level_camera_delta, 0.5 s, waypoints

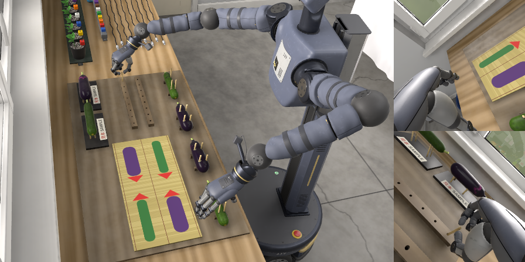R -270 1222 1638, -6 99 -9, -84 -10 -54, 5, tips 18 33 106, 18 62 108, 6 44 74, -10 40 66, -22 39 60. L 126 1069 806, 0 100 0, 94 0 34, 96, tips 15 12 123, 21 -106 124, 4 -106 125, -13 -107 122, -28 -104 102. Base. Camera 2042, 4 69 72, 100 -6 0

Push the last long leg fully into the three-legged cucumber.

R500506499500500500495t500505500i500495500m500500499r500500499l501500499 L500500500 B500500500
